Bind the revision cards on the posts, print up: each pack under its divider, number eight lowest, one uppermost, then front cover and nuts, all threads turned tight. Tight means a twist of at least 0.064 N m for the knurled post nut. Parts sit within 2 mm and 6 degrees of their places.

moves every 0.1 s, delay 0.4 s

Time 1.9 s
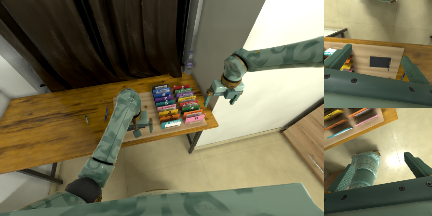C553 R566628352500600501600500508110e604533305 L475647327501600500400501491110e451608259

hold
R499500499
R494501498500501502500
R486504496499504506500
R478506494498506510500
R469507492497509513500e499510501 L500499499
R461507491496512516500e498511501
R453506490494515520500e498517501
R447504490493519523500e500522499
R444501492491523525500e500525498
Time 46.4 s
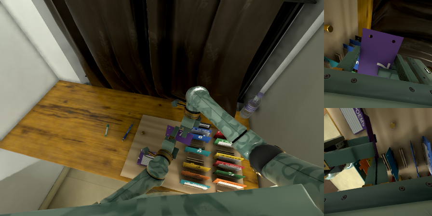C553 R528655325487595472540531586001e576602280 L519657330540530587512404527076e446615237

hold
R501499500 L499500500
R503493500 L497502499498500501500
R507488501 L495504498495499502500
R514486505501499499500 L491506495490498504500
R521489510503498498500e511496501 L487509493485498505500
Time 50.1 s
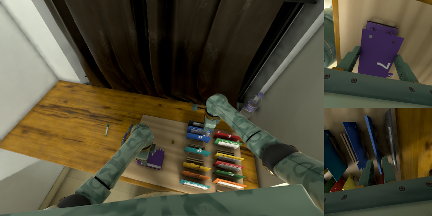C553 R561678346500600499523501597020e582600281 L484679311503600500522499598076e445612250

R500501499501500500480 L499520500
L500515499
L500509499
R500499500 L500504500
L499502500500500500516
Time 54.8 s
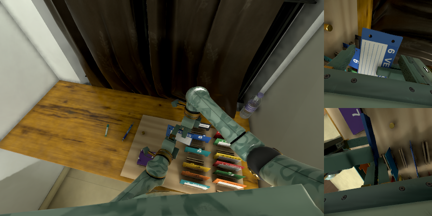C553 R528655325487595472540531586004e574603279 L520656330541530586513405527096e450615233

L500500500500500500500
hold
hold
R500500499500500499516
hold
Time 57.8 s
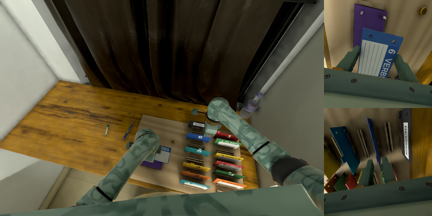C553 R558670336500600500523501597020e589603272 L492675313506599516524483596076e448613244

hold
L500500500
hold
hold
R500501500 L496500501
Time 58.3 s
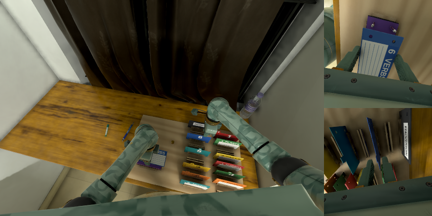C553 R558670336500600500522501598020e589603272 L488678310501600500522499598076e451612248

R500505499 L492500501
R500513499501501499500 L490500502
R500521498 L491501502
R501524499 L495503501500500499500
R501524499 L498506500
R500517500 L499511500
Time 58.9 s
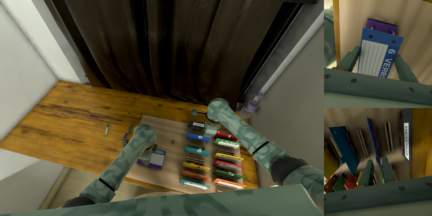C553 R558673336500600500522500597020e588603272 L485679311501600500522499598076e449612248

R500509500 L500516500
R500503500 L500520499
R500501500500500500480 L500521499
L500515500
L500509500
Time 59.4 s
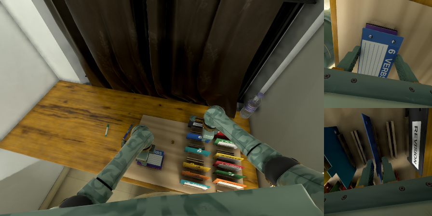C553 R559683336500600500523500597020e585604273 L484683312501600500522499598076e448612250

hold
L500501499500500501516
hold
L500500500
hold
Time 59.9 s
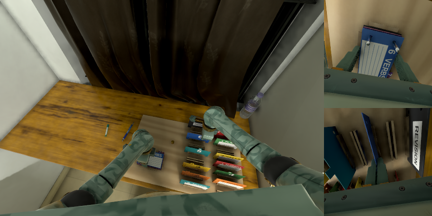C553 R559684336500600500523500597001e584604273 L484691311502600500522499598076e448611252

R499498499 L500499500
R500493499 L501496500501501499500
R500485500 L502491500502501499500
R500472500 L505485502506501498500
R500460499 L509481504510501497500
R499454499 L514481505514502495500
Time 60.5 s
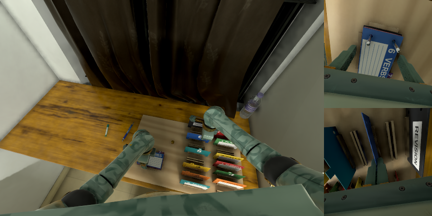C553 R558683336501600500523500597001e585604272 L484691311501600500522499598092e448611252

R496453498499501501500 L516483506517503494504
R491463497497502501500 L517484507518503494500
R486475495495503501500e493500506 L517485507518502494500
R481487494494504502500 L517484507518503493500
R480495493494504502500 L516484506518503493500
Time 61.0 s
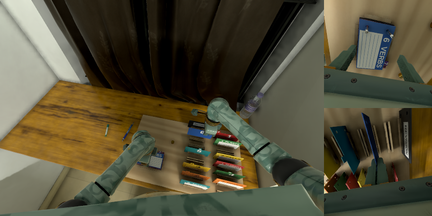C553 R558665336500600501523499597001e591602271 L489682313507598518524481595094e444614244

R479499493494504502500 L517483506518503494500
R480500493494504502500 L517483506518503494500
R480500492494504502500 L517482506518503493500
R479499492494503502500 L517482506518503493500
R479499493494503503500 L517482506518502494500
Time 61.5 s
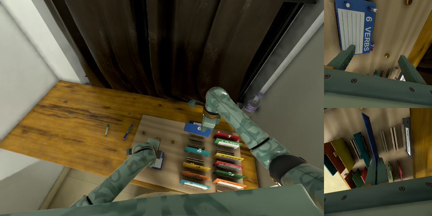C553 R549655333497600492529509595001e586603274 L498673317520585548525448582096e439615237

R480499493494504503500 L516482505518502494500
R480500492494504502500 L517482504518503494500
R480499492494504502500 L516481505518503494500
R481499494495504502500 L515482505518502494500
R484499495496503502500 L514483504516502494500
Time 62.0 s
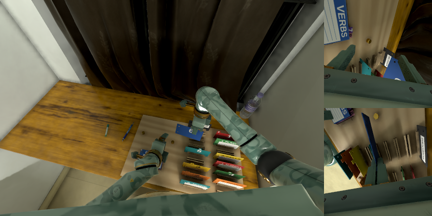C553 R538655329492598481535521592001e580603277 L507664320531562572521422559096e439615231

R490499496497502501500 L511488501512502496500
R495499498 L506493500507501498500
R498500499 L502497500
Re497502498 L500498501501500500500
hold
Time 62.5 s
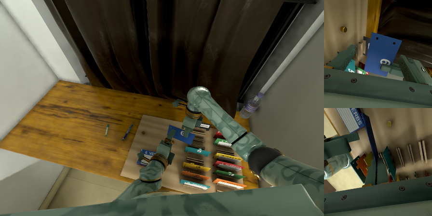C553 R529655325487595473540530587001e574603279 L515655323540534585513406532096e447615224

hold
L501501503
L504504508501500500500e503500510
L506506513e503500519
L507506516e503500524
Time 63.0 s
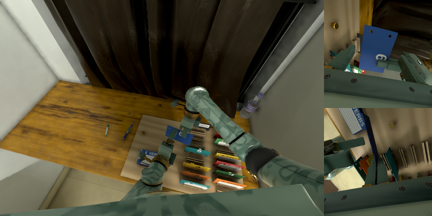C553 R528655325487595472540531586001e573603279 L516654323541530586512405528096e449615223

L506505513e501500520
L503503508500500501500e500500513
hold
hold
hold
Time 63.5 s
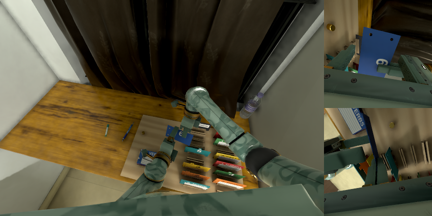C553 R528655325487595472540531586001e573603279 L519656329541529587512404527096e450615232

hold
L500500500500500500476
hold
hold
hold
R500500500500500500519
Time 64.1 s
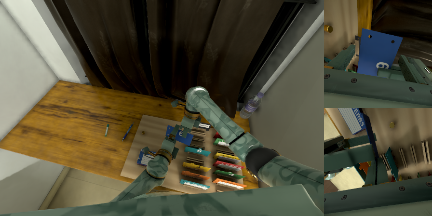C553 R528655325487595472540531586001e573603279 L519657330541530586513405527096e450615233

hold
hold
hold
R500498499
R503493500 L497501499498500501500
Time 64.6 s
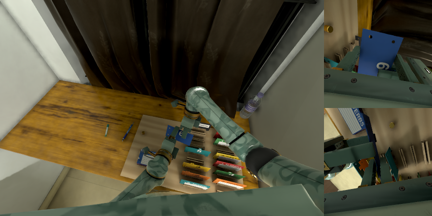C553 R528655325487595472540531586020e573603279 L519657330541530586513405527076e450615233

R507488500 L494503497495499502500
R510484495501499500500 L491506495490498503500
R513486488502498499500 L488510493486497505500
R513499475504497499500 L486512492483498506500
R512512462506496498500e519514462 L485512491482498506500
R512520454507494497500e517516452 L484512490481497506500
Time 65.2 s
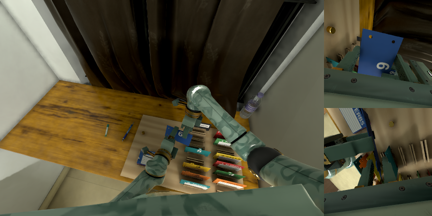C553 R529652325487595472540531586020e575603279 L518657330540533586514406530076e450615232

R512522453508494497500e517512449 L484512490481497506500
R512522452508494497500e519507448 L485511489481497505500
R513522452508494497500 L484511489482497505500
R513522453508494497500 L484510490482497506500
R511521455508495497500 L484510490482497507500
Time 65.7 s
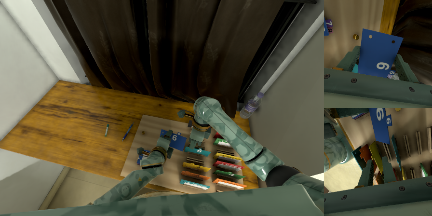C553 R536654310492598481535521591020e586607264 L510663325531561573521421557076e442615236

R509517463506496498500 L484510490482497506500
R507512473504496499500 L484510489482497506500
R504507485503498499500 L484510489481497506500
L483509490481497506500
R500501499 L483508490482497507500
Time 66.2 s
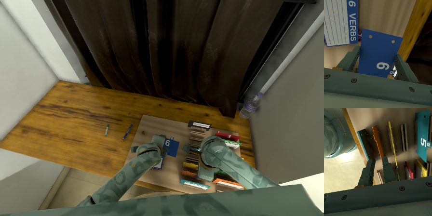C553 R543667283499600497525504597020e599606236 L501670319519586547525450583076e443614239

L484509489483497507500
L487509490485498505500
L490508492488498504500e502496515
L493506495492499503500
L495504499
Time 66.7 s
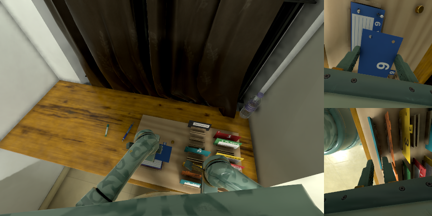C553 R545669277500600500523500597020e601605232 L492675314506598516524483596076e450613244

hold
hold
hold
R500503500 L496500500
R501509500 L492500500
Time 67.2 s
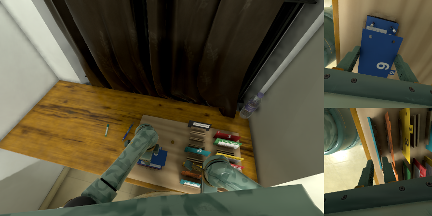C553 R545669277500600500523500597020e601605232 L488679311501600500522499597076e451612249

R501517500 L490501501500500501500
R501524500 L491501501
R500526500 L494503501
R500523500 L498507500
R500514500 L500512500
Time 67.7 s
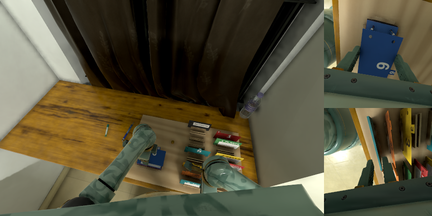C553 R545674278500600500523500597020e601605233 L485679311501600501522499597076e449612249

R500507500 L500516500
L500518500
R500500499500500500480 L499518499
L500512499
L500506500
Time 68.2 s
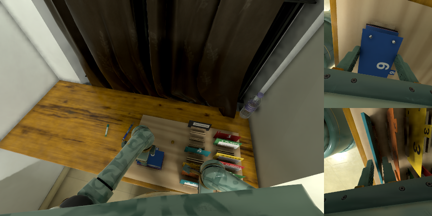C553 R545684278500600500523500597020e599606234 L484684311500600501522499597076e448612250

R500500500
L500500500500500500517
hold
hold
hold
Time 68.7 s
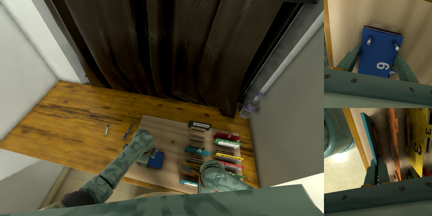C553 R545684278500600500523500597004e599606234 L484690311500600501522499597076e448611252

R500499500
R500493500 L501496500
R500485500 L502491500502500499500
R500472500 L505486502506501498500
R501460500 L509482504510501496500
R500454501499500500500 L514482506514502495500
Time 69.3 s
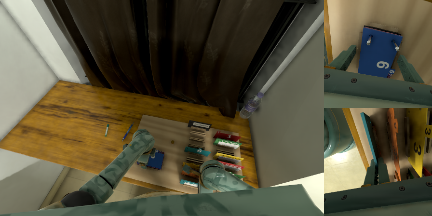C553 R545683278500600500523500597004e599606234 L484689311500600501522499597093e448611252

R500454504e500500500 L516483507517503494504
R500463514498501500500 L517485507518503494500
R499475525497502501500 L517486507518503494500
R498487536496503501500 L517485507518503493500
R498496542495503501500 L516485507518503493500
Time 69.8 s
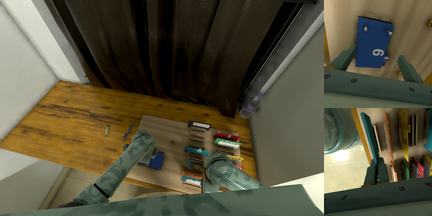C553 R545662279499600500523500597004e602604233 L489680314508597521524478594097e444614244

R497499545495503502500 L517484507518503494500
R498499545495504502500 L517484506518503494500
R498499545496504502500e482500537 L517483506518503493500
R497498544496504502500e480499536 L516484506518503493500
R495498541495504502500e480496535 L516483506518502493500
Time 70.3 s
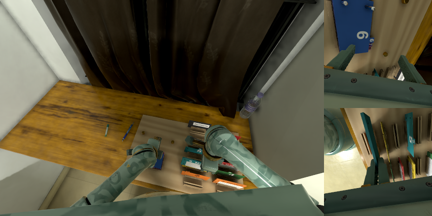C553 R545656295498600493527508596004e597607244 L498673317519585548525448582097e439615238

R491499536495504502500e479494534 L516483505518502494500
R482499526495504502500e477495528 L517483505518503494500
R474499516494505502500e475496523 L516482505518503494500
R472499509494505502500e476497518 L515482504518503494500
R474498505495504502500 L514483504516502494500
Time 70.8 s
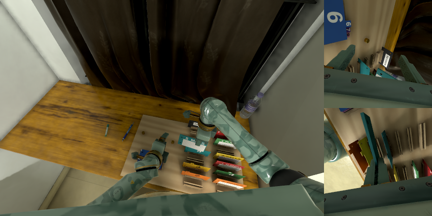C553 R542655320492598482534520592004e585606268 L507663321532560574520420556097e438615231

R482499502496502502500 L511488502512502496500
R490499501498501501500 L507493500508501498500
L503497500
L501498500
R500500499
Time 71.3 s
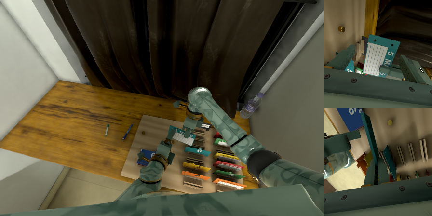C553 R529655325487595472539531587004e573604278 L515655323540533586513405530097e447615224

hold
L500500501
L502501504
L504502508
L506503513e501500518
L507505515e500500525
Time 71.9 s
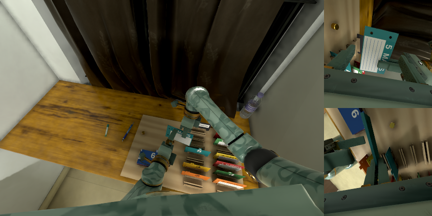C553 R528655325487595472540531586004e572604278 L516654323540530587512404527097e449615223

L505504512e499499520
L503502506e499500512
L501501502e499500505
hold
hold
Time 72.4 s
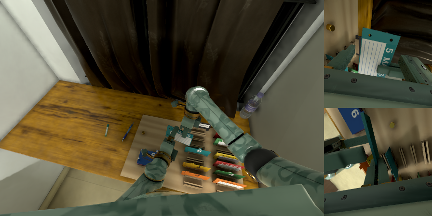C553 R528655325487595472540531587004e572604278 L519656329540529587512404527097e450615232

L500499500500500499476
hold
hold
hold
R500501500500500500516
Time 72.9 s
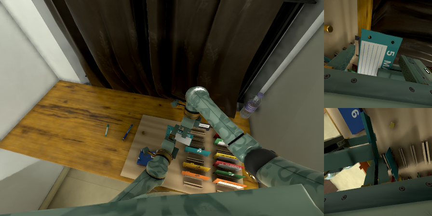C553 R528655325487595472540531587004e572604278 L519656330540530587512404527096e450615233

hold
L500500499
R500499499
R500498499
R503493500 L497502499497500501500
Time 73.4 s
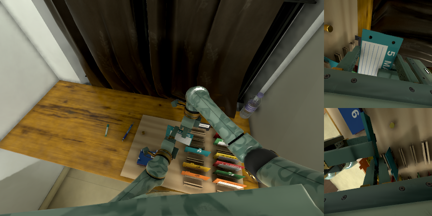C553 R528655325487595472540531587020e572604278 L519656330541529587511404527076e450615233

R507488501 L494503498494499502500
R514487500502499499500 L490506496490498504500
R520491497504498499500 L487510493486498505500
R527508492507495497500 L486512491483498506500
R532525488511492496500 L485512491482498506500
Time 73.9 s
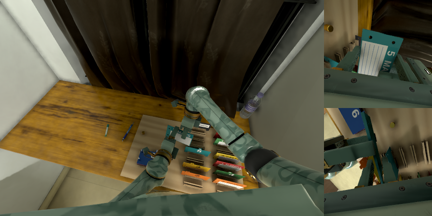C553 R529653325487595472540531587020e574603279 L518657330540532586512405530076e449615232

R535535485513491495500 L485512490482498506500
R536536485513491495500e522508459 L485511490482497506500
R531530488512492496500 L484511490481497506500
R523523491509494497500 L484511490481497506500
R512513494505496498500 L484511490482497506500
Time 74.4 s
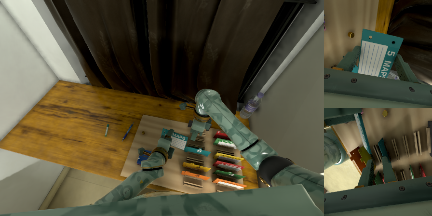C553 R542657322493599484533517593020e585607266 L511662326532558575519419555076e441615236

R504505497 L483510490482497506500
L484510489482497506500
R500500500 L484510489482497506500
L483509490482497507500
L484508490482497507500
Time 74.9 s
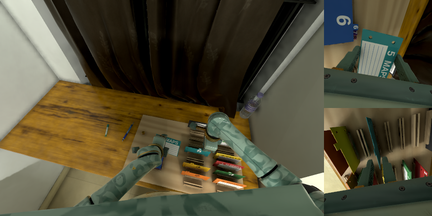C553 R554670317500600500522500597020e593607256 L503669320521583552524444579076e442614239

L484508489482497506500
L484509489482497506500
L486509490485498506500
L489508492488498505500
L493506496493499502500e502498509
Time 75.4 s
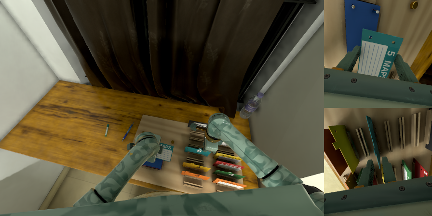C553 R555670317500600500523500597020e593607256 L494674315509597522524476594076e448613244

L497503498497499501500e498499506
L499501499e499500502
hold
L500500500
hold
